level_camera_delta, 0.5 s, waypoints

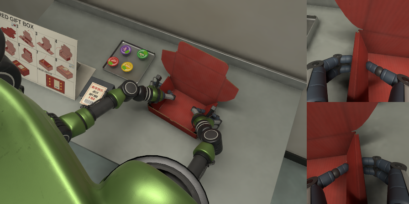R 218 1118 508, 39 68 62, 81 6 -58, 25, tips 0 -27 129, 12 15 130, -12 16 129. L 31 1119 636, 44 68 58, 83 -7 -55, 25, tips 0 24 128, 12 -18 130, -12 -19 129. Base. Camera 1147, -2 89 45, 100 2 0

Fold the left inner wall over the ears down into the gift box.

R501512497505499495484t500507497i500494498m500496499 L498511502506501498484t500494497i500506498m500504499 B500500500
